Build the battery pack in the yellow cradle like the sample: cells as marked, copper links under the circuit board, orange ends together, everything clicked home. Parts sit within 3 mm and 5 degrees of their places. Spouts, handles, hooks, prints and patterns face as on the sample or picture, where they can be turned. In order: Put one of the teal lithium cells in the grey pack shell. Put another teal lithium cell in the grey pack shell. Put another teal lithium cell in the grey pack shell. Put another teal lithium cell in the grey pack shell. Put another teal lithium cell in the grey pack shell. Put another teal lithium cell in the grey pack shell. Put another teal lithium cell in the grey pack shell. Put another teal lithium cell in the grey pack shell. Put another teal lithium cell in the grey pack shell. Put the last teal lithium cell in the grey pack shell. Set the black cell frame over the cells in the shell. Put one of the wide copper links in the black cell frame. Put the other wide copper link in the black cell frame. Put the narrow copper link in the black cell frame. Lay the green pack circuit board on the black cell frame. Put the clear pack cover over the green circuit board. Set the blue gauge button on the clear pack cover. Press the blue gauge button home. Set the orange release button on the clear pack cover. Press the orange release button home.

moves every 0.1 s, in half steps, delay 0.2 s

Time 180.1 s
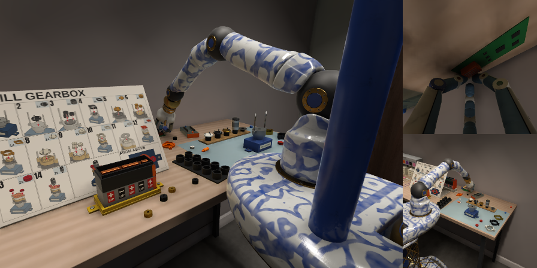C518 R445581503464581547418449526011t500487647i512507647m488507647e510486420

R509502473499512498500
R509502473499512498500
R509500473500512500500t500497501
R509502473500512500500i501499500
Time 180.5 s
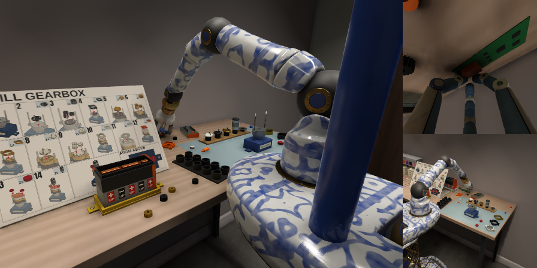C518 R447582497468581550420449532010t500487646i511507647m488507647e506481413

R507502474500510500500t500496502
R505500481497508499500
R504502488499506498500
Rt500496502
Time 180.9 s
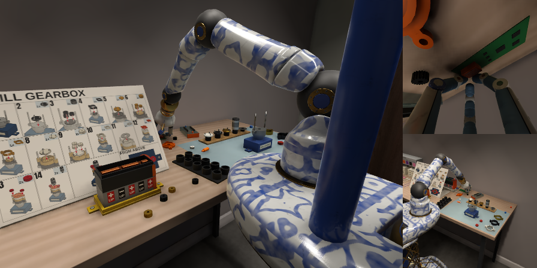C518 R449581492472580553424448539010t500487646i512507647m488507647e502478407

R501502497
Ri500501500
Ri499501500
Rt500497501
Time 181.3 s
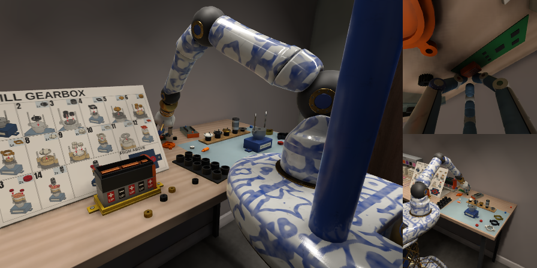C518 R449581490474580553424449541011t500486647i512506647m488507647e500478404

R503504497498502501500
R508502493498504501500
R514502486500506500500t500496501i500499500
R516500485500508500500
R512494491
